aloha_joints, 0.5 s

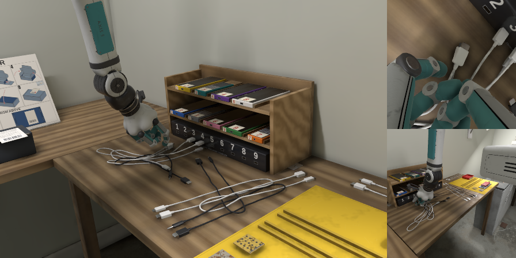R joints -25 61 110 15 -23 100, 578 214 34, 51 12 -85, 1 -99 -13, 22, tips 0 -22 145, -21 7 91, 12 16 147, 15 0 115, 12 -10 115. Torso joints 838. Base. Camera 159 -779 459, 45 82 -34, 86 -50 -7
[-0.437, 1.059, 1.927, 0.270, -0.406, 1.753, 0.14, 0.000, -0.022, 0.145, -0.021, 0.007, 0.091, 0.012, 0.016, 0.147, 0.015, 0.000, 0.115, 0.012, -0.010, 0.115, 0.838, 0.000, 0.000, 0.000]

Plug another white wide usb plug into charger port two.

[-0.464, 1.128, 1.870, 0.391, -0.489, 1.707, 0.13, 0.000, -0.020, 0.144, -0.020, 0.007, 0.093, 0.012, 0.017, 0.146, 0.014, -0.004, 0.112, 0.014, -0.006, 0.111, 0.838, 0.000, 0.000, 0.000]
